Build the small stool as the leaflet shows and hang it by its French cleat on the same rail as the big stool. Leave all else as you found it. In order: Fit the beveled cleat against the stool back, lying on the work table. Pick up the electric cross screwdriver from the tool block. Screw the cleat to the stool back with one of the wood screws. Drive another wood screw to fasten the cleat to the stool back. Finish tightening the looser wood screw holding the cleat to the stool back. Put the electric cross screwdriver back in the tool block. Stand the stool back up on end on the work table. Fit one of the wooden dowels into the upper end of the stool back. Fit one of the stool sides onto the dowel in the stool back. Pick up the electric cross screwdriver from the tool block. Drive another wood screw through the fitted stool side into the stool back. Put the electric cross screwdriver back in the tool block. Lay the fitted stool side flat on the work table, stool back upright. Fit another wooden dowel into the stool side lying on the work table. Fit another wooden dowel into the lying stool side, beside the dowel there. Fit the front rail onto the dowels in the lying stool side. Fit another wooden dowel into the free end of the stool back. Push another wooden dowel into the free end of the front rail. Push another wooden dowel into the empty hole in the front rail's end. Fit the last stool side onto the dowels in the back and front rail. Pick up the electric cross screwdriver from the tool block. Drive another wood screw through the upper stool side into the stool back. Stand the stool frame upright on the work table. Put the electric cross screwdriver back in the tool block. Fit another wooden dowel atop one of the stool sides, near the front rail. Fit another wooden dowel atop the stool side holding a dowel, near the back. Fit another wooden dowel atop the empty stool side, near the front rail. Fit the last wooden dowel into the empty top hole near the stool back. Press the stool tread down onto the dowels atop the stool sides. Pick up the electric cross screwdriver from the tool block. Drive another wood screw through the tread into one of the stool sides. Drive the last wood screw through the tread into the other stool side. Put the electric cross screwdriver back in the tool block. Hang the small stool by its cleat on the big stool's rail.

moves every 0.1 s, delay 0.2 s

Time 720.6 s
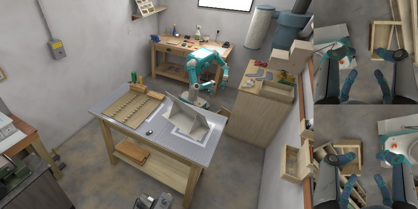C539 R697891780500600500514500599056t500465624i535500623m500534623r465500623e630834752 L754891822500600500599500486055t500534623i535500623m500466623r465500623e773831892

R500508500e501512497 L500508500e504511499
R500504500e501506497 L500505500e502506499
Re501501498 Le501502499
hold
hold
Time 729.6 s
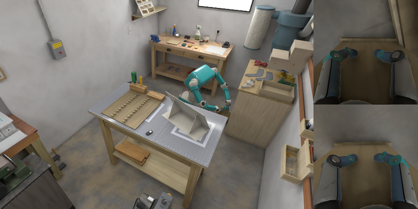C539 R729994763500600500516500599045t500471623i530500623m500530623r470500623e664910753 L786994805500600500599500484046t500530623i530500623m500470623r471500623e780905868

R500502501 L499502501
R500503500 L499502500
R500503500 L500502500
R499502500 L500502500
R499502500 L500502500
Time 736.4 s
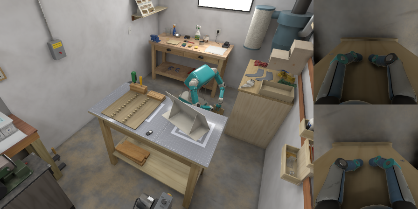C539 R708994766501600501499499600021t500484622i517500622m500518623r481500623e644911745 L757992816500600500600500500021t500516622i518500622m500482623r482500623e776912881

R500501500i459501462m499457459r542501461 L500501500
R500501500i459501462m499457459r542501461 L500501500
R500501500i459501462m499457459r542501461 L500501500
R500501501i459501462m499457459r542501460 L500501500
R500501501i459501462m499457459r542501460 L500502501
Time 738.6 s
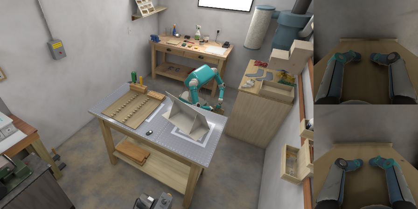C539 R708997766501600501499499600021t500484622i517500622m500518623r481500623e645912746 L758995815500600500600500500031t500521622i522500622m500477623r477500623e775913880

Ri459502462m499457459r542502460 Lt500501500i501500500m500499500r499500500
Ri459502462m499457459r542502460 Lt500502501i502500501m500499500r499500500
Ri459502462m499457459r542502461 Lt500502501r499500500
Ri459502462m499457459r542502461 Lt500502501
Ri459502462m499457459r542502461 Lm500499500
Ri459502462m499457459r542502460 L500500500
Ri459502462m499457459r542502460 L501501500
Ri459502462m499457459r542502461 L500502500
Ri459502462m499457459r542502461 L500502500
Ri459502462m499457459r542502461 L500502500
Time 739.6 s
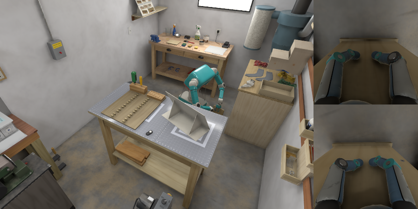C539 R708997766501600501499499600021t500484622i517500622m500518623r481500623e645912746 L758995815500600500600500500036t500524623i524500623m500475623r476500623e775913880

Ri459502462m499457459r542502460 L500502500
Rt499529479i459502462m499457459r542502460 L499502501
Ri459502462m499457459r542502460 L499504501
R500495500500500500500i459502462m499457459r542502460 L500498500
Ri459502462m499457459r542502460 L500498501
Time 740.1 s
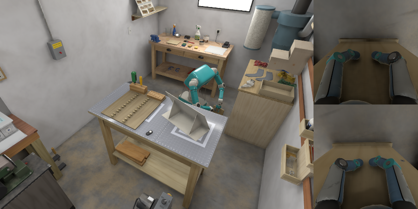C539 R708997766501600501499499600021t500484622i517500622m500518623r481500623e645912746 L758997815500600500600500500036t500524623i524500623m500475623r476500623e774913880

Ri459502462m499457459r542502460
Ri460502462m499457459r542502460
Ri460502462m499457459r542502460
Ri460502462m499457459r542502460
Ri460502462m499457458r542502459 Lt500495500i495500500m500504500r505500500
Ri460502462m499457458r542502459
Ri460502462m498457458r542502459 Lt500495500i495500500m500504500r505500500
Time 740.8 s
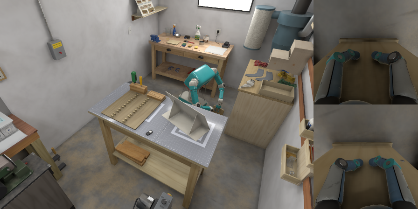C539 R708997766501600501499499600021t500484622i517500622m500518623r481500623e645912746 L758997815500600500600500500035t500524623i524500623m500475623r476500623e774913880

Ri460502462m498457458r542502459 Lt500499499i499500499m500501499r502500499
Ri460502462m498457458r542502459 Lt500491496i488500494m500513495r514500494
Ri460502462m498457458r542502459 Lt500484491i477500487m500523488r524500486
R500496500i460502462m498457458r542502459 Lt500476485i468500478m500532478r534500476
Ri460502462m498457458r542502459 Lt500478487i470500480m500530480r532500478
Ri460502462m498457458r542502459 Li470500479m500531479r532500477
Ri460502462m498457458r542502459 Lt500478485i468500477m500533477r534500475
Ri460502462m498457458r542502459
Ri460502462m498457458r542502459
Ri460502462m498457458r542502459 L500499501
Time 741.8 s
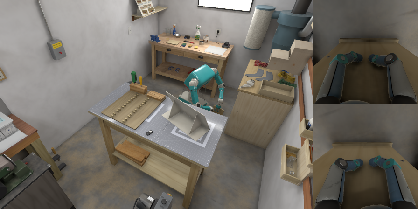C539 R708997766501600501499499600021t500484622i517500622m500518623r481500623e645912746 L758997815500600500600500500022t500516622i517500622m500481622r481500622e774913880

Ri460502462m498457458r542502459
Ri460502462m498457458r542502459 Lt500478486
Rt499528479i460502462m498457458r542502459 L500500500
Ri460502462m498457458r542502459
Ri460502462m498457458r542502459 Lt500475483i465500472m500536472r538500470
Ri460502462m498457458r542502459 Lt500473480i462500467m500539467r540500465
Ri460502462m498457458r542502459 Lt500472478i461500465m500540464r541500462
Ri460502462m498457458r542502459
Ri460502462m498457458r542502459
Ri460502462m498457458r542502459
Ri460502462m498457458r542502459
Rt499528480i460502462m498457458r542502459
Ri460502462m498457458r542502459
Ri460502462m498457458r542502459
R500494500t499528480i460502462m498457458r542502459 L500498501
R500490500t499528480i460502462m498457458r542502459 L499495501
R500487499t499528480i460502463m498457458r542502459 L499492500t500474482i463500469m500538468r540500466
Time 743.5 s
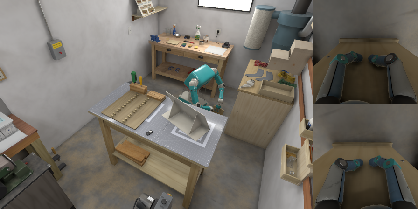C539 R708997766501600501499499600021t500484622i517500622m500518623r481500623e645912746 L758997815500600500600500500022t500516621i517500622m500481622r481500622e774914879

R501485499t499528480i460502462m498457456r542502459 L500488499t500474481i462499467m500539466r540500465
R501480499t499528480i460502462m498457456r543502458 L501481500t500472479i461499465m500540464r541500462
R501474500t499528480i460502462m498457456r542502459 L501472500
R501469499t499528480i460502462m498457456r542502459 L501468500
R500468500t499528480i460502462m498457457r542502459 L501468500
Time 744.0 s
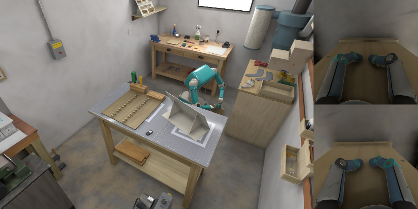C539 R708991766500600501499499600021t500484622i517500622m500518623r481500623e644910744 L757992816499600499600501501022t500516621i517500622m500481622r481500622e776913881

R499468500t499528480i460502462m498457457r542502459 L500469500
R500469500t499528480i460502462m498457457r542502459 L501469500
R500473500t499528480i460502462m498457457r543502458 L501473500
R500479500t499528480i460502462m498457457r542502459 L501480501
R500487500t499528480i460502462m498457457r543502458 L500488501
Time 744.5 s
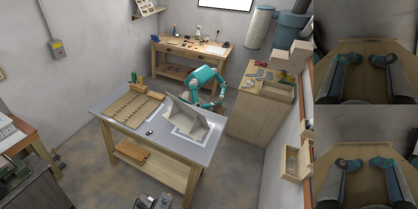C539 R709976766501600501499499600021t500484622i517500622m500518623r481500623e643906739 L758977816500600499600500501022t500516621i517500622m500481622r481500622e781909883

R500492500i460502463m498457458r542502459 L500493500
Rt499528480i460502462m498457457r542502459
Rt499528480i460502462m498457457r542502458
Rt499528480i460502462m498457457r542502458
R500494500t499528480i460502462m498457457r542502458 L500495500
R500491499i460502463m498457458r542502459e500494500 L500491500500500499500e500494499
R501486499t499528480i460502462m498457457r543502458e500489500 L501486500e500489499
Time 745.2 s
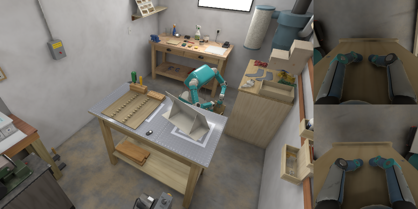C539 R709973766500600501499499600021t500484622i517500622m500518623r481500623e643905738 L758973816500600499600500500022t500516621i517500622m500481622r481500622e783907883

R501482499i460502463m498457457r542502460e499484501 L501482500e499484499
R500479500500501500500i460502462m498457457r542502459e499480502 L500480500e498480499
R500475500i460502462m498457457r542502459e499476502 L500476500500500499500t500473480i461499465m499540463r542499462e498476499
R500472500i460502463m498457456r542502460e499474502 L500472500e498474500
R500469500500500500500t499527481i460502463m498457456r542502460e498473501 L500469500500500499500e499473500
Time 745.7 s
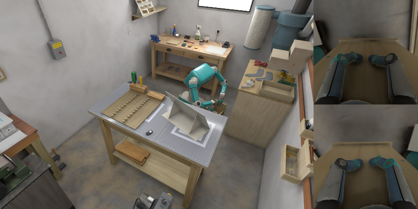C539 R709965765501600500500500600021t500484622i517500622m500518623r481500623e643898738 L759966815500600499600500500022t500516621i517500622m500481622r481500622e783901883

R500469500t499527481i460502463m498457456r542502460e498474501 L500470500e499473500
R499474501i460502463m498457457r542502459e498476503 L500475501e497475500
R499476500500501500500i460502463m498457458r543502458e498476503 L500476500e496476500
R500475500t499527481i460502463m498457458r543502458e499475503 L500475500e497476500
R500474500t499527481i460503463m498457457r542502460e499475503 L500475501e497475500
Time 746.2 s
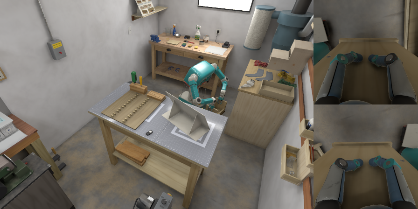C539 R709953765501600500499500600021t500484622i517500622m500518623r481500623e642885740 L759953815501600498600499500022t500516621i517500622m500481622r481500622e781887883

R500473500t499527481i460503463m498457456r542502460e499475503 L500474501i461499465m499540463r542499462e497475500
R499475500t499527481i460503463m498457456r542502460e498476503 L500475500i461499465m499540463r542499462e497476500
R499476500t499527481i460503463m498457456r542502459e498477503 L499477501i461499465m499540463r542499462e497477500
R499477501t499527481i460503463m498457457r542502459e499477503 L499477501i461499465m499540463r542499462e497477500
R500474500t499527481i460503463m498457456r542502459e499476503 L500475501i461499465m499540463r542499462e497476500
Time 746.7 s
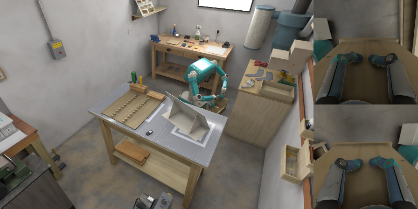C539 R709941765501600500500500600021t500484622i517500622m500518623r481500623e642872742 L759942815501600498600499500022t500516621i517500622m500481622r481500622e780874883

R500474500t499527481i460503463m498457457r542502459e499476503 L500475501i461499465m499540463r542499462e497476500
R499476500t499527481i460503463m498457457r542502459e499477503 L500476501t500473481i461499465m499540463r542499462e497477500
R499477500t499527481i460503462m498457456r542502459e498478503 L500477501i461499465m499540463r542499462e496478499
R499475500t499527481i460503463m498457457r542502459e498477503 L500476501i461499465m499540463r542499462e497477499
R499475500t499527481i460503463m498457457r542502459e499476503 L500476501i461499465m499540463r542499462e497476500
